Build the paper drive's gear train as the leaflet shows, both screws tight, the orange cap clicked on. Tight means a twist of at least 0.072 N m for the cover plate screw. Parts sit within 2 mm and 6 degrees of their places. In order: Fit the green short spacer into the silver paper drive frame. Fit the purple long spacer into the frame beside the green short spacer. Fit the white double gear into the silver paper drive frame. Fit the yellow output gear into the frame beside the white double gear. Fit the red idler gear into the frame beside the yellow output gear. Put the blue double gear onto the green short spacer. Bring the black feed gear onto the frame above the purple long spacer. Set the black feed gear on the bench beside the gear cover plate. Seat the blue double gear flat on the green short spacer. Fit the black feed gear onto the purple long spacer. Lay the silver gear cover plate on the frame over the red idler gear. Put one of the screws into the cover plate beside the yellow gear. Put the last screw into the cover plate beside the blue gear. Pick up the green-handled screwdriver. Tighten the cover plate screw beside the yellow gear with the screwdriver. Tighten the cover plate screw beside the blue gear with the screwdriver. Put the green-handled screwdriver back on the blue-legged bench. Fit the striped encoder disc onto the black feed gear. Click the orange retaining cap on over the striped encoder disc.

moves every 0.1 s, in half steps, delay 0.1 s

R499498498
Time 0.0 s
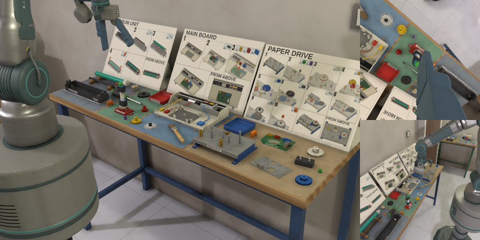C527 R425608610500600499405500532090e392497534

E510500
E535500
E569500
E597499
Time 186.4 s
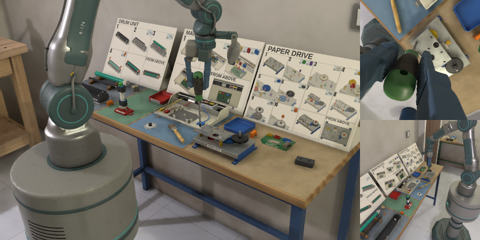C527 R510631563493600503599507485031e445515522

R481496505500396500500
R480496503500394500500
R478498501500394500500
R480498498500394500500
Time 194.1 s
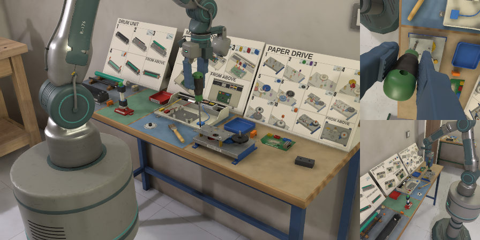C527 R507631565494600497579507561031e444515524

R480498492500394500500
R483496490498394501500
R483496487498394498500
R488498484500394498500
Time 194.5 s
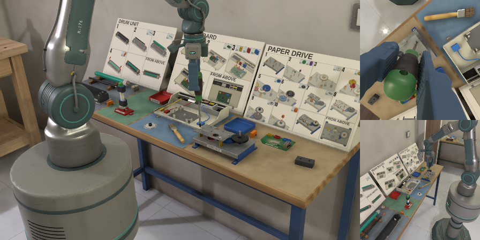C527 R502631564498600493500507600031e440513523

R489498482500394500500
R495496481498394499500
R498496482498394499500
R499498482497394500500
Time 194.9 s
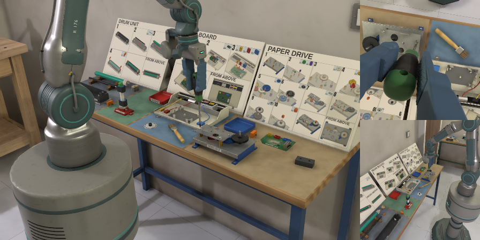C527 R501631560504600494428507569031e435512519

R505496482499394498500
R509496484499394498500
R510496486498394498500
R512498488498394500500
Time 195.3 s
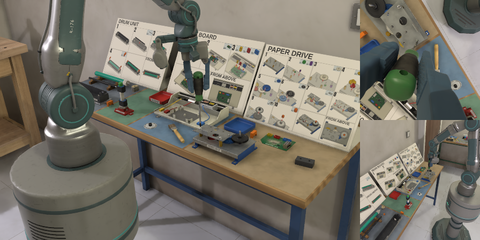C527 R502631557507600499400507496031e433511516

R515498491498398500500
R512496494499416497500
R507496498500438497500
R501498499500466500500
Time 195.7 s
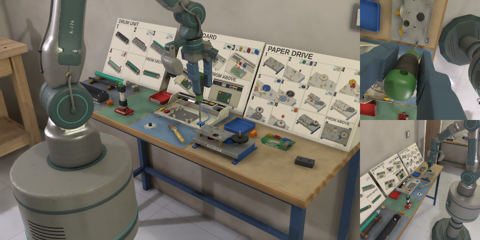C527 R506631555506600504429507430031e434511515

hold
hold
R497498500
hold
hold
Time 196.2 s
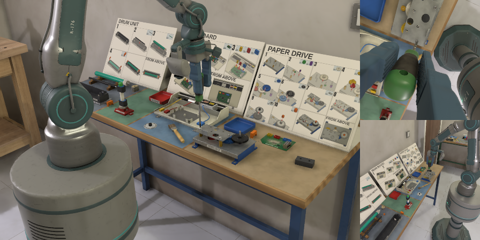C527 R506632555505600505440507421031e435511515

R497496500502498499500
R497498500500498497500
R496500498
R496504498
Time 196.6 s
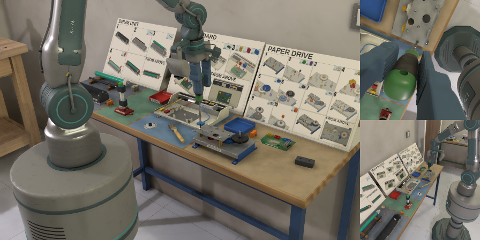C527 R506632555507600505440508420031e435511515

R499504498
R499504498500504500500
R494502499500524500500
R490500500500546500500
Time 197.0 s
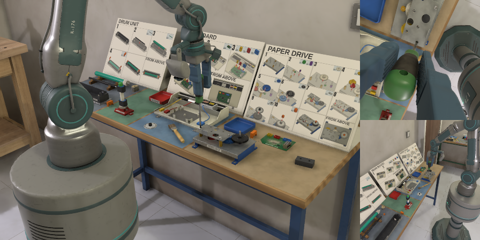C527 R506633555506600504438507422031e436511516

R484500503500574500500
R482500505501596501500
R480500508503606499500
R483500510502608501500
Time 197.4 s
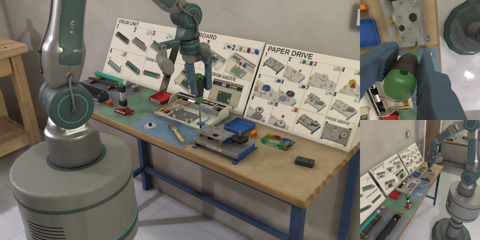C527 R504633556508600500408507461031e434511516

R485500513504608501500
R490500514504606502500
R493500516502606502500
R496500517503608501500
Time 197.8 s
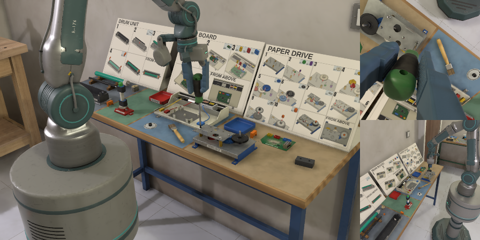C527 R501633559505600494413508549031e435512519

R500500517503608500500
R502500516503606500500
R506502513503606499500
R509502512503608499500
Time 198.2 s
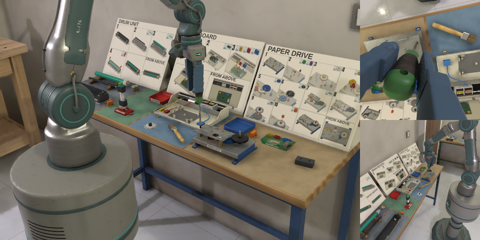C527 R502633563499600492475508597031e439513522

R511502508502608500500
R514502505502606500500
R515502502502606499500
R514502497500608500500
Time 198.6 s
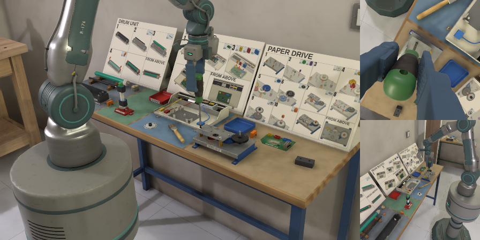C527 R505633565494600495544507590031e443515524

R514502495500608500500
R513502490500608500500
R510502487498608499500
R509502486498606499500
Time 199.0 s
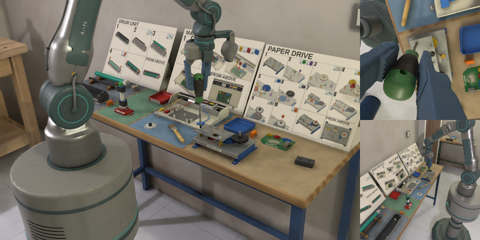C527 R509633564492600502598508520031e446515523

R506502482500606500500
R502502480500604502500
R499502484499586502500
R496502488498560501500
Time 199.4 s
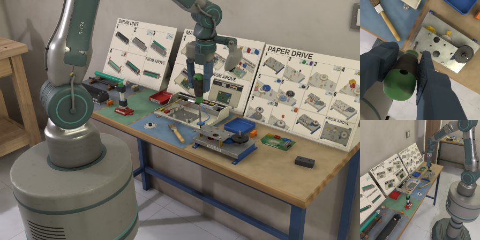C527 R511633561495600507584508446031e445515520

R495502494498532501500
hold
hold
R494500497500500500500
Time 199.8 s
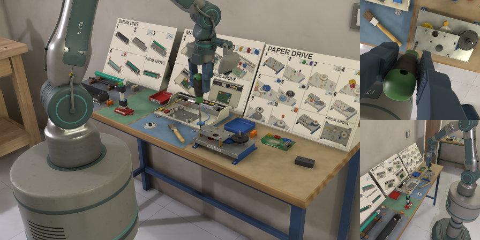C527 R511633560497600507571507430031e444514520

hold
hold
R496498499
R496494499
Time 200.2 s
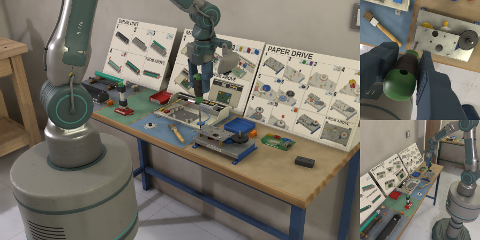C527 R511633560497600507571507429031e443514519

R496490499
R496488499499496501500
R497490503500478500500
R498494507500454500500
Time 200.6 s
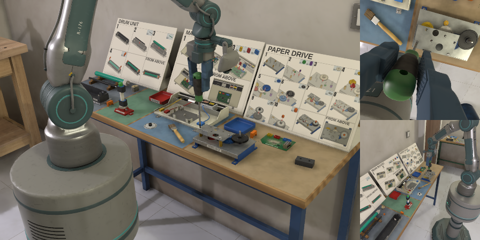C527 R510631560496600506573507432031e443514519

R495498510500426500500
R493498515500404500500
R489496514500396500500
R485498512500394500500
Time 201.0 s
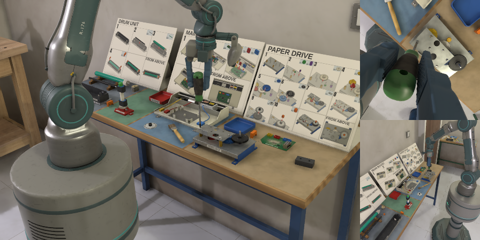C527 R510631562493600504597508476031e445515521

R482498509500394498500
R481496507500396498500
R480496503500394500500
R481496500500394500500
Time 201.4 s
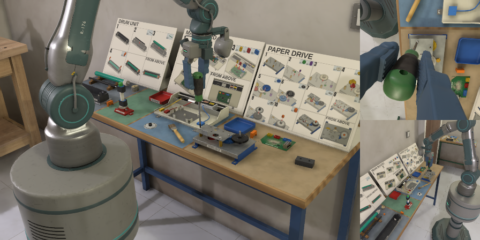C527 R506631565493600497579507561031e444515523

R482498496500394500500
R480498492500394500500
R482496488500394500500
R483496487498394500500
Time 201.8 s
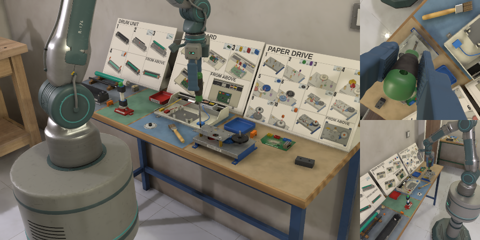C527 R503631564497600493510507599031e441514523

R488498484498394500500
R491498484498394500500
R495496481501394498500
R496496481500394500500
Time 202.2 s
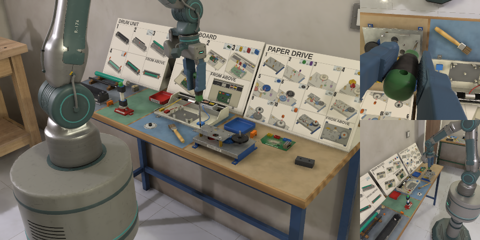C527 R501631561503600493435507576031e437512521

R500496480499394499500
R504498483499394498500
R507496485497394499500
R512496486498394498500
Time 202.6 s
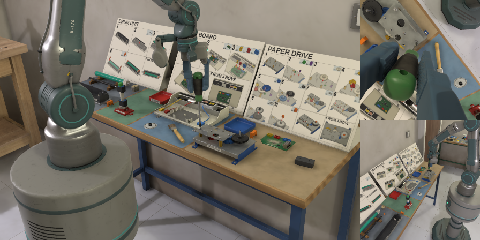C527 R502631558507600497402507516031e433511517

R512496488498394498500
R513496491499398498500
R512496494498416499500
R508498499500438500500
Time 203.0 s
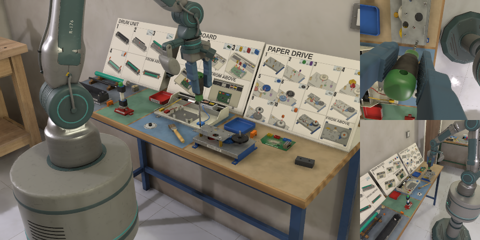C527 R505631555507600503424507435031e433511515

R503500500501466499500
hold
hold
R497496500500500500500
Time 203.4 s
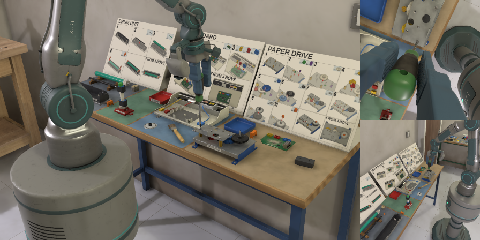C527 R506632555507600505440508421031e435511515

R499498498
hold
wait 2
R496496498
R496498498
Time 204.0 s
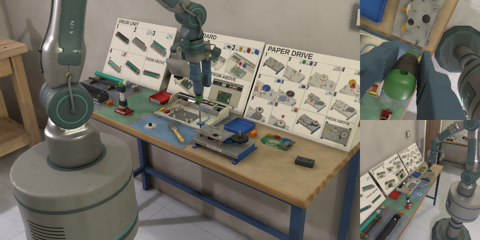C527 R506632555507600505440508420031e435511515

R496500498499500498500
R497504500
R497504500
R497504500500502500500
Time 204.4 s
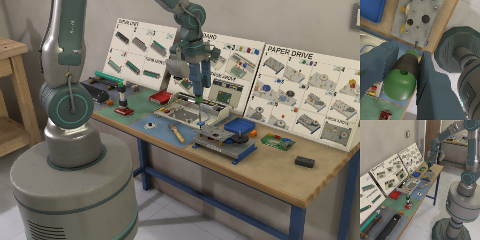C527 R506633555507600504440508420031e435511516

R493502498500522500500
R489500499500546500500
R483500502501574502500
R482500505501596501500
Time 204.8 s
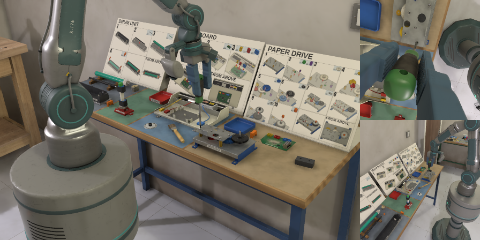C527 R505633555508600503427508432031e434511516

R481500507502606501500
R483500510502606501500
R485500513504606503500
R488500516504606502500
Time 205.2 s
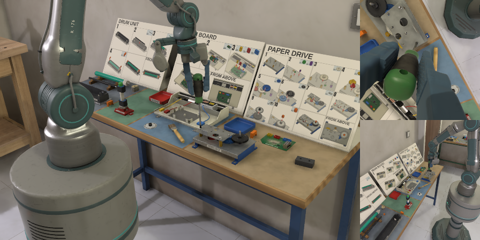C527 R502633557508600495401509511031e434511517

R493500516502606502500
R496500517503606501500
R500500517503608500500
R502500516503608500500
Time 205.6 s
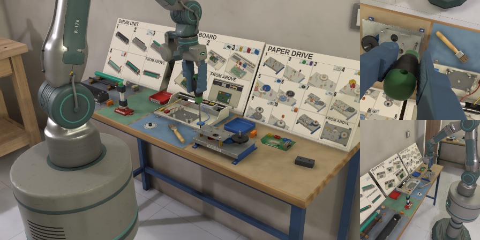C527 R501633561502600491439509579031e437512521

R506500513503606499500
R509500510503606499500
R513500508502608500500
R514500505502608500500
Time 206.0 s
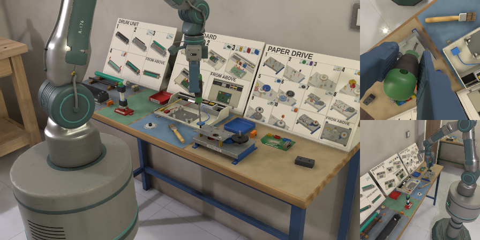C527 R503633564496600493515508599031e441514524

R515502500500606500500
R514502497500606500500
R515502493500608500500
R513502490500608500500
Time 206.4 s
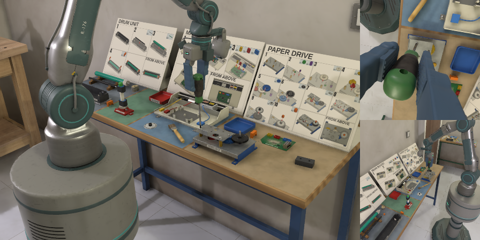C527 R507633565492600499582507557031e445515524

R512502486497606501500
R509502484497606501500
R504502482500608502500
R502502482500604500500
